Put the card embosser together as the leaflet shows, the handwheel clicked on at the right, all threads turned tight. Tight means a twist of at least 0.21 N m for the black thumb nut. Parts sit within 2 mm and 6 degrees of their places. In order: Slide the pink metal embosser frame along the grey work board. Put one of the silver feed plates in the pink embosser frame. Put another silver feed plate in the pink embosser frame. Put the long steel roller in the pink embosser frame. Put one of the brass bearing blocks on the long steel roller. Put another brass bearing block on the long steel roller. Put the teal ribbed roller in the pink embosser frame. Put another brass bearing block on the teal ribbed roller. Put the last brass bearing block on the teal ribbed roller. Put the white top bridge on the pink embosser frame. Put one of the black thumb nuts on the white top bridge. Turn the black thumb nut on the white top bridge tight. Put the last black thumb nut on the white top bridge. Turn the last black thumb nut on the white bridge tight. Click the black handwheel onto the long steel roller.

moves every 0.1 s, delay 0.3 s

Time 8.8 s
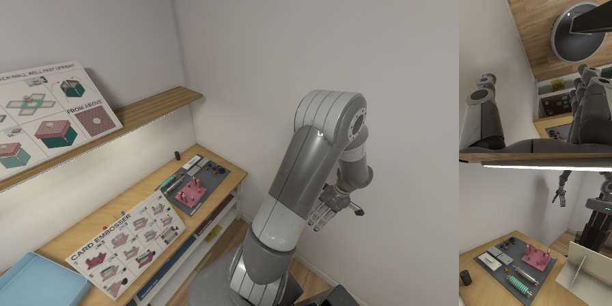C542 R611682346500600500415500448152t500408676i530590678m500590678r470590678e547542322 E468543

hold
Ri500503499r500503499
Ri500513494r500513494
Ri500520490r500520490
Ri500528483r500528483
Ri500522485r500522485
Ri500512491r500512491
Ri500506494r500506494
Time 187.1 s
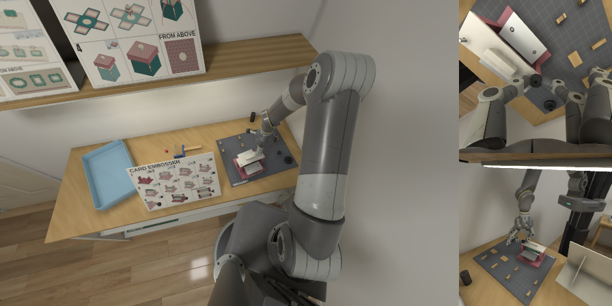C561 R544709375499600500550500587020t500478675i530603673m500521677r470604672e551555324 E520561

R500499500500558500500i500498500r500501499
R500499500500555500500t500514495m500480492r500501499e480502499
R500499500500534500500t500505499i500501500m500492498
R500499500500511500500t500499500m500501500r500500501
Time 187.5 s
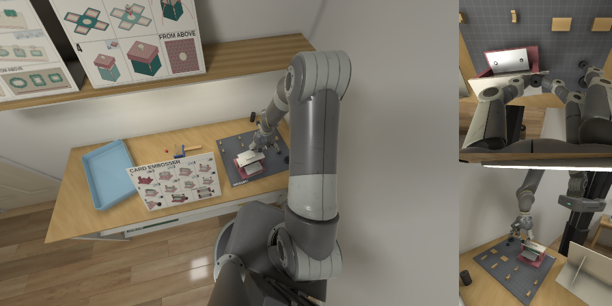C561 R544709375500600501599500515020t500478675i530599675m500521677r470598676e540555324 E520561

Rt500498500m500502500
R501499500500496500500t500497500m500503500r500499501
R501500500500477500500t500496500m500503500
R500500499500455500500t500493500i500511493m500505500r500506496
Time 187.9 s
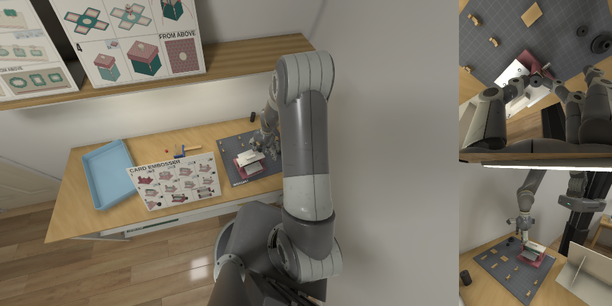C561 R544709375500600501593500462022t500477676i530599675m500522678r470600675e534555324 E520561

R500499499500445500500i500514491m500504500r500517489
R500497500500442500500t500496500i500515491
R500496500500442500500i500515489r500512491
R501496500500442500500i500512490r500510492
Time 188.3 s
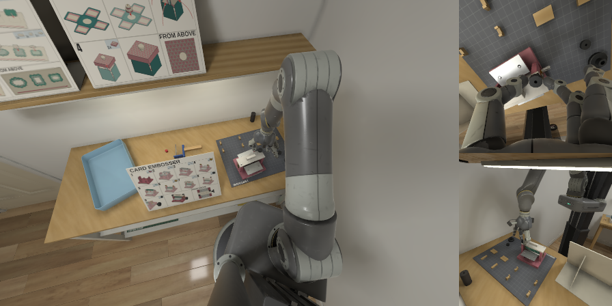C561 R544709375500600501600500508032t500471676i530604672m500527678r470601674e541554324 E520561

R500497498500443500500i500509493r500510492
R500497500500442500500r500508493
R500498500500442500500
R501499500500443500500
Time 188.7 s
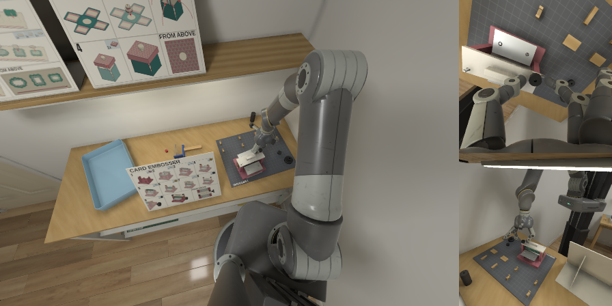C561 R544707375500600501556500583036t500469676i530621660m500529678r470618662e551553323 E520561

R501500500500443500500
R500500500500442500500
R500501500500442500500
R500503500500443500500
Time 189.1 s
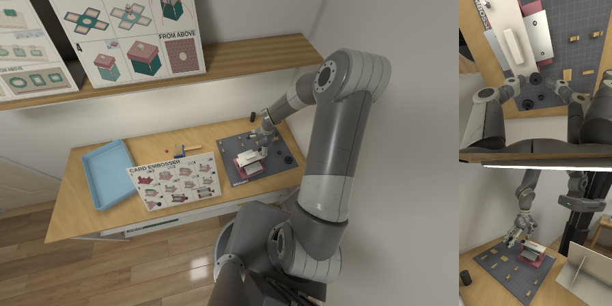C561 R544706375500600501481499598036t500469676i530624657m500529678r470624657e559554323 E520561

R500505500501444500500
R500506500501446500500
R500504500500464499500
R500501500500487500500
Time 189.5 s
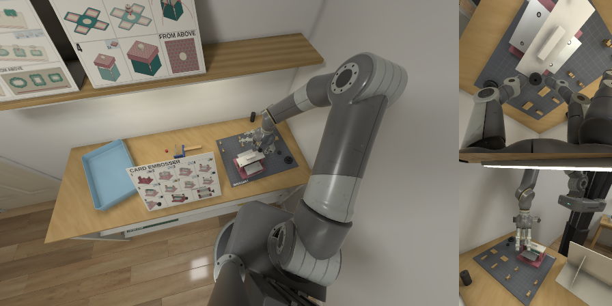C561 R544707375499600500407499536036t500469676i530624657m500529678r470624657e570558323 E520561

R499500500
R500500499500501500500
Rt500503500m500498500
R500500500t500505500m500490500
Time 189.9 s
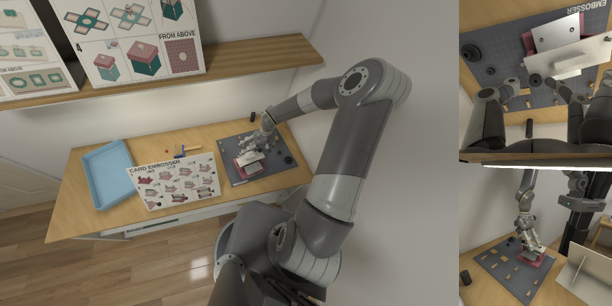C561 R544708375499600501400499493036t500469676i530624657m500529678r470624657e573560323 E520561

Rt500505500m500494500
R499500500500501500500t500505500m500495500
Rt500505500m500499500
R500500500500501500500t500501499m500498499
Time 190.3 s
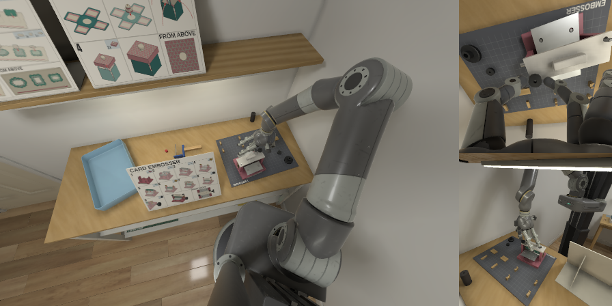C561 R544708375499600501400499494029t500472676i530624657m500524678r470624657e573560323 E520561

R500500500500503500500t500507497i500497502m500488496r500497503
R500500500500520500500t500513495i500493506m500479492r500494505
R500500500500542500500t500516494i500493506m500476490r500493506
R500499500500553500500i500492506r500492506e485494501
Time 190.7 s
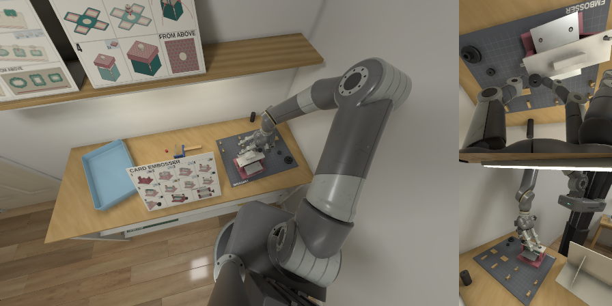C561 R544709375499600501400499497024t500475676i530623658m500522678r470624657e573560323 E520561

R500499499500555500500t500516494i500492506m500477490r500492506
R500499499500556501500i500492506r500492506
R500499499499557501500i500492505r500492505
R500499499499558500500i500492505r500492505
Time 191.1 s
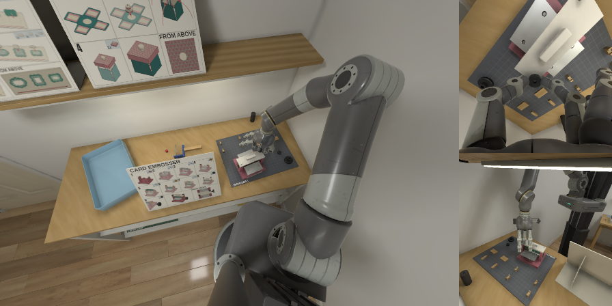C561 R544709375500600501417499556021t500476675i530615665m500520677r470616664e568558324 E520561

R499499499500558500500i500493504r500492505
R499499499500558500500i500492504r500492505
R499499499499558501500r500492504
R499499499499558501500i500494503m500476490r500493503
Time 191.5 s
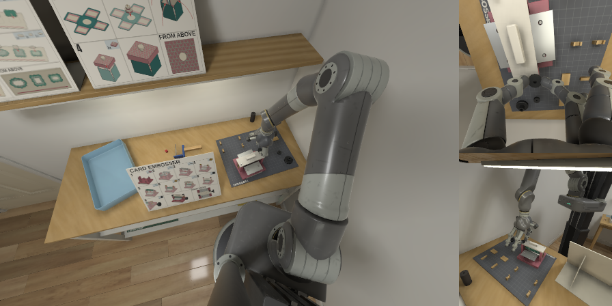C561 R544709375500600501491499600020t500476675i530606671m500520677r470607670e559556324 E520561

R499499499500558500500i500494502r500495502
R499499499500558500500r500496502
R498499499499558500500
R499499499499558500500
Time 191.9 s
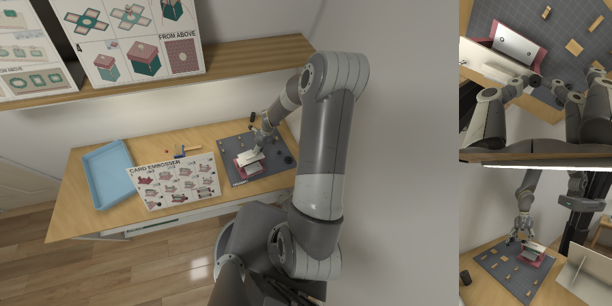C561 R544709375499600500573500569020t500476675i530598675m500520677r470597675e549555324 E520561

R498499499500557500500t500514495m500478491
R498499499500540500500t500506498m500490497r500501500
Rt500499500m500500501
Rt500498500m500501500
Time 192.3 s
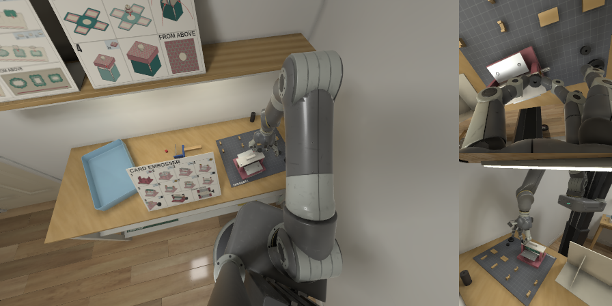C561 R544709375500600500599500486020t500476675i530594676m500520677r470594676e538555324 E520561

R499499500500498501500t500497500m500502499
R499500500500482500500t500496500m500503499
R500501499500459500500t500496500i500511495m500505499r500511494
R501499499500445500500t500496500i500520489m500505500r500516491
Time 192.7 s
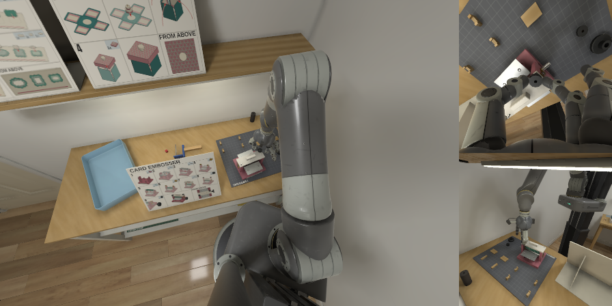C561 R544709375500600500593500463025t500475675i530594676m500523678r470596676e533555324 E520561

R501498500501442500500i500517490m500504500r500517490e528497499
R500496500501442500500i500518488r500516489
R500495500500442500500i500513491r500514490
R500496499499442500500t500498501i500510493m500500501r500510492
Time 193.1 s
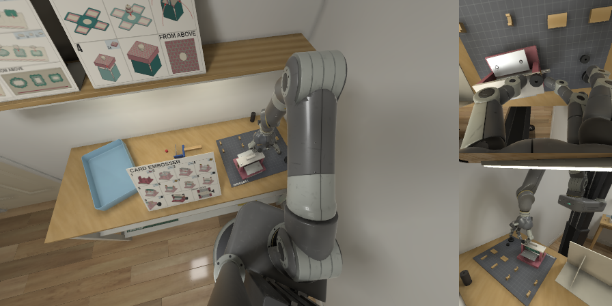C561 R544709375500600500597500526034t500471675i530607669m500528678r470607670e540555324 E520561

R500497500500443500500i500504496r500506495
R501498500500443500500m500499500r500503497
R501500500500443500500i500501499
R500500500500443500500i500503497
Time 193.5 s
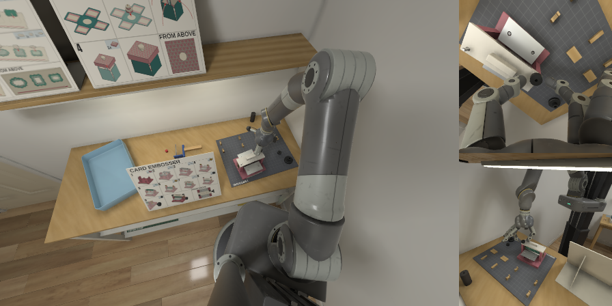C561 R544706375500600501529499596037t500469676i530624658m500530678r470623659e553553323 E520561

R500500500500442500500i500503497
R500501500500442500500i500505496
R500502500501442500500
R500504500501444500500i500505496
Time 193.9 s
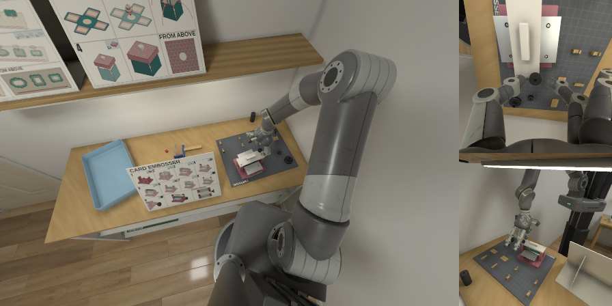C561 R544706375499600500453499588037t500468676i530621661m500529678r470624657e561555323 E520561

R500506500500445499500i500504496
R500505500500460499500i500502498
R500502500500483500500
hold
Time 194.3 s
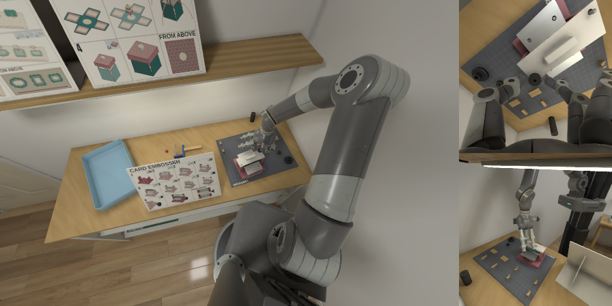C561 R544708375500600501400500509037t500468676i530624658m500529678r470624657e572559323 E520561

hold
Rt500501500
Rt500505500m500491500
R501500500500501500500m500490500
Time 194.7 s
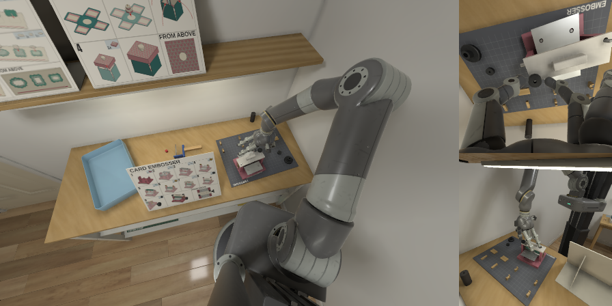C561 R544709375500600500400500493037t500468676i530625657m500529678r470624657e573560324 E520561

Rt500505500m500495500
R500500500500501500500t500505500
Rt500505500
R500500500500505500500t500501500m500498500
